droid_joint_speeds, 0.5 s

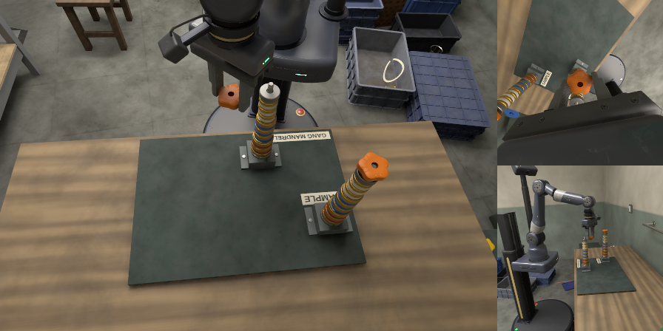R joints 5 22 80 -1 77 -160, 491 -43 288, 0 -1 -100, -42 -91 1, 44. Torso joints 510. Base. Camera 820 31 674, -47 -5 -88, -18 98 4

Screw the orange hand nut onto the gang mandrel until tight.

[-0.29, -0.43, 0.36, 0.00, 0.07, 0.08, 0.69, 0.000, 0.000, 0.000, 0.000]
